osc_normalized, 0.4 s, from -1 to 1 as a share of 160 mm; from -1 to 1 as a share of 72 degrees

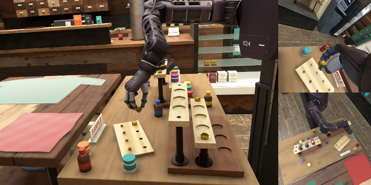R 541 -68 176, -1 0 -100, 99 15 -1, 15, tips 13 24 105, 20 50 106, 6 53 105, -8 35 48, -18 35 43. Base. Camera 788 584 477, -34 -88 -34, -92 39 -7

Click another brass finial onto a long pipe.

[-0.131, 0.446, 0.232, -0.002, 0.001, 0.196, 0.98, 0.000, 0.000, 0.000, 0.000, 0.000, 0.000, 0.000, 0.000, 0.000, 0.000, 0.000, 0.000, 0.000, 0.000, 0.000, 0.000, 0.000, 0.000]
